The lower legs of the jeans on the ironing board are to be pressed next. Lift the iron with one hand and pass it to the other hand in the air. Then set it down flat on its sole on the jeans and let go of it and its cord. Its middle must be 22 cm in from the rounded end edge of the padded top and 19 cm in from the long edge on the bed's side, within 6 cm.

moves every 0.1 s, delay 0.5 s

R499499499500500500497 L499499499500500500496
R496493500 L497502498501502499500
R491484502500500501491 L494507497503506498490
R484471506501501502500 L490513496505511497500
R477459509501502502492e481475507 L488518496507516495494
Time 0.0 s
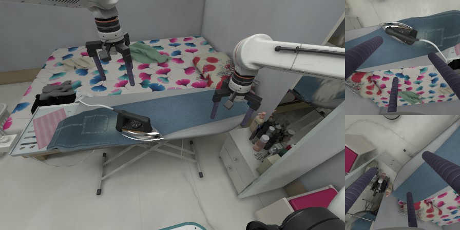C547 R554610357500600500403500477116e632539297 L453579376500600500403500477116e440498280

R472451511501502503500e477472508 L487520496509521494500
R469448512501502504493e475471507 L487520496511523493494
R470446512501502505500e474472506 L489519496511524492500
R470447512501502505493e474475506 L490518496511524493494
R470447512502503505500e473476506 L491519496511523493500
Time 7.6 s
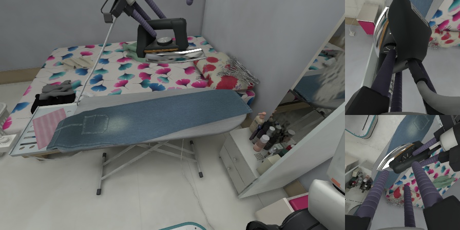C547 R504520379476597508403477489062e577498304 L490541391564576514455522587045e418511290

hold
hold
hold
R497509499
R494521500501500499500
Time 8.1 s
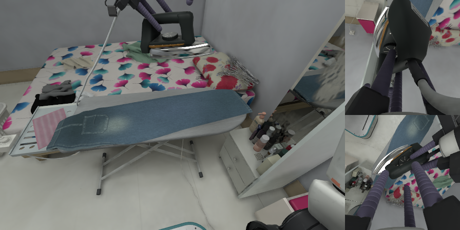C547 R504520379476597508403477489062e577498304 L493538390563576514455521587045e420510290

R492529501
R491531501501499499500e506509509
R493527501e505509510
R495519500e503507507
R498509499
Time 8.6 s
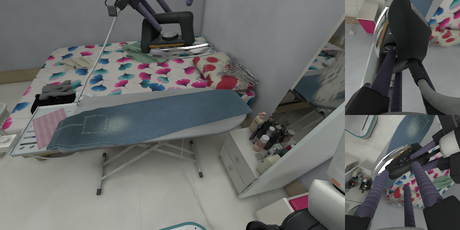C547 R504520379475597508403476489062e578499304 L493538390563576514455521587045e420510290

R499502498
L499495497
R500498497501500500460
R501498498501500500460
R501498498500500500460
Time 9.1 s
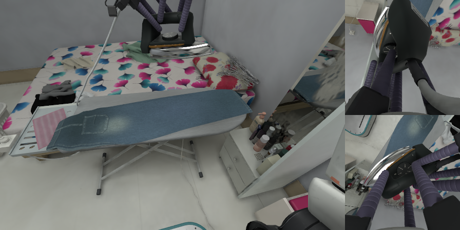C547 R499537381477597509403478488062e581502307 L493538390563576514455521587045e420510290

R500499498500500500460
R500499498500500500490
R500499497500500500490
R500499498501500500490
L499496498500499500500
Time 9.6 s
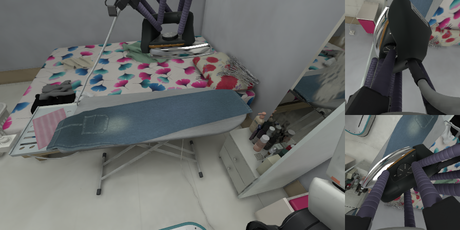C547 R499538381477597509403478488061e581502307 L493538390563576514455521587045e420510290

hold
R500498497500500500500
hold
hold
hold
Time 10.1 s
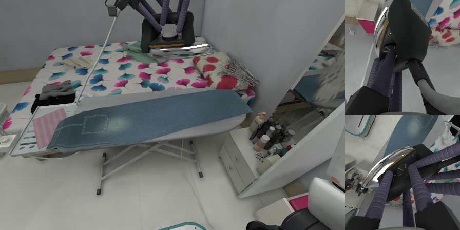C547 R499538381477597509403478488045e581502307 L493538390563576515455521587045e420510290

L500500498499499500513
hold
R499498498
hold
L498502498500500501500
hold
L495496498
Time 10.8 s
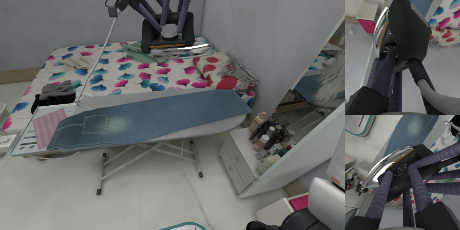C547 R499538381477597509403478488045e581502307 L493538390564576514455521587045e420510289

L488488496
L481478494500500500503
L476471492
R503499499 L474468492500500500505
R510508503 L475468492
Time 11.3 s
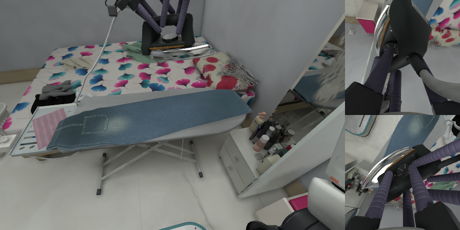C547 R499539381478597509403479488044e581502308 L493538390563576514454521586058e420510289

R518519508 L480474493
R525528513500498502500e522518510 L486482495
R530534515500496502500e526524513 L492489496500500500518
R530536516500495502500e525525512 L497496498
R528535515500493502500e523526512 L499498498500500500519
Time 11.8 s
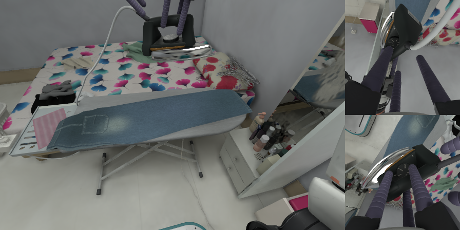C547 R500540381478597509403479488044e582502308 L481524388563576515454521586063e418509288

R528535515500492502500
R528536516500491503500 L499499497500500500518
R527536516500491503500
R526536515500491503500 L499499497
R525536515501490504500e513531512
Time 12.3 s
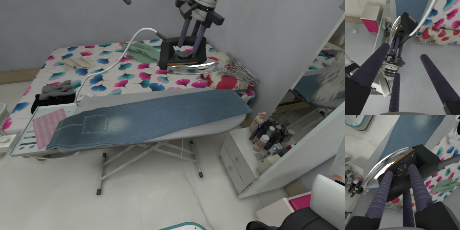C547 R514560390474596508405476481044e594512312 L476517386563576515454522586087e418508288

R525537515501490504500e511532512
R524539514500491503500e506528512
R522540513500491503500e503526512
R520541513500492503500e501526511
R518542511500493503500e499525511
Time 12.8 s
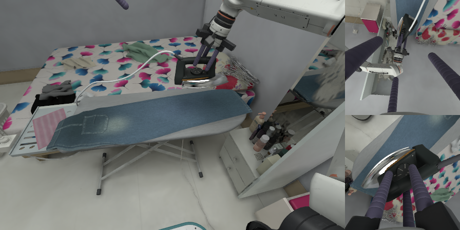C547 R529583400468595502411471464044e605527317 L476517386563576515454522586116e419508288

R514543508501494502500e498524511
R509538505501496502500e498521509
R504529502e497515507
R501515500e497509505
hold
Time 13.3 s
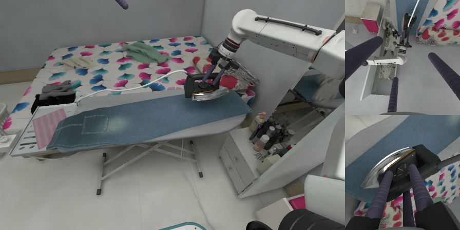C547 R541605408463593496420466450044e610543322 L476517386563576515454522586116e418508288

R499495498
hold
hold
hold
hold
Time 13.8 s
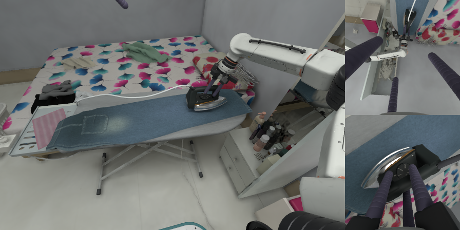C547 R546626411462592494424465445044e610552325 L476517386563576515454522586116e418508287

L498499496
hold
L498499496
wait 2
R500502499
R500509499500500500500
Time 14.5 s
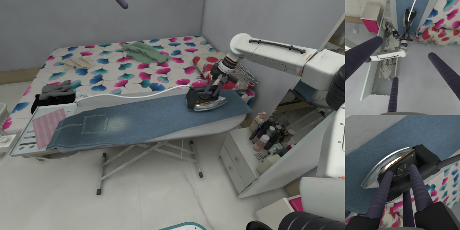C547 R546626411462592494424465445044e610552326 L475517386563576514454522586116e418508287

R500513498
R499510498
R500504498
hold
hold
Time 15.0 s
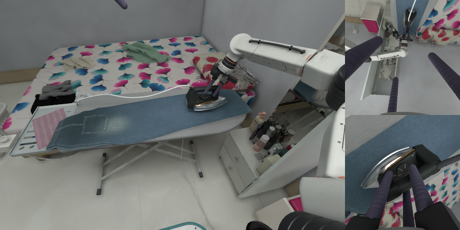C547 R546626411462592494424465445044e610552326 L475517386563576515454522586116e418508287

hold
hold
hold
R499498498
R499498497
